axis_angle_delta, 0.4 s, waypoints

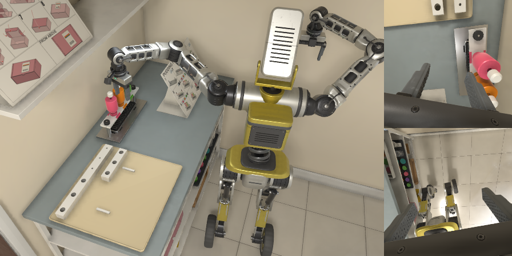R 366 -170 416, 0 0 -100, 0 -100 0, 110. L 52 664 297, 0 0 -100, 47 88 0, 60. Base. Camera -1074 164 1250, 71 11 -70, 17 -99 2

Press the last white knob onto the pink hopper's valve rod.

right position: 0.0 -0.1 0.0
left position: -6.1 -6.1 1.0; rotation: -0.14 0.03 -0.99 0.7
base: 0.0 0.0 0.0
